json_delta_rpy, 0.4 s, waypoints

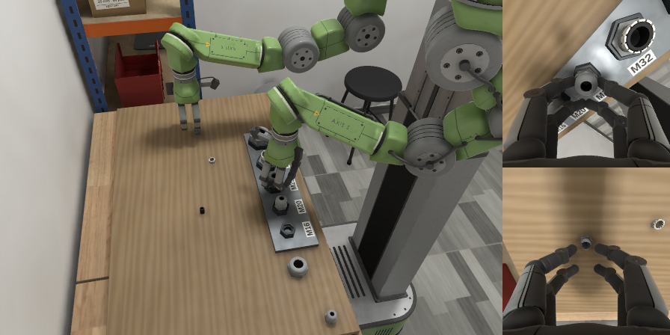R 539 -198 62, 0 0 -100, 0 100 0, 25, tips 18 -21 147, 18 20 147, -18 20 147, -18 -20 147. L 336 73 59, 0 0 -100, -72 -69 0, 27, tips 18 21 146, 18 -22 146, -18 -6 141, -18 6 141. Base. Camera 547 740 832, -14 -68 -72, -98 19 1

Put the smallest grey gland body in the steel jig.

{"right": {"position": {"x": 0.5, "y": 0.1, "z": 0.3}, "thumb": {"thumb_x": 0.0, "thumb_y": -0.2, "thumb_z": 0.1}, "index": {"index_x": 0.0, "index_y": 0.7, "index_z": -0.3}, "middle": {"middle_x": 0.0, "middle_y": -0.2, "middle_z": -0.1}, "ring": {"ring_x": 0.0, "ring_y": 0.7, "ring_z": -0.2}}, "left": {"position": {"x": 12.9, "y": 4.3, "z": -2.6}, "rotation": {"roll": -0.2, "pitch": 0.2, "yaw": -46.2}, "grip": 0.10, "thumb": {"thumb_x": -0.1, "thumb_y": -16.7, "thumb_z": -5.8}, "index": {"index_x": 0.0, "index_y": 24.7, "index_z": -8.8}, "middle": {"middle_x": 0.0, "middle_y": 6.9, "middle_z": -2.5}, "ring": {"ring_x": 0.0, "ring_y": -6.9, "ring_z": -2.7}}, "base": {"forward": -0.5, "left": -0.2, "turn_left": 0.0}}
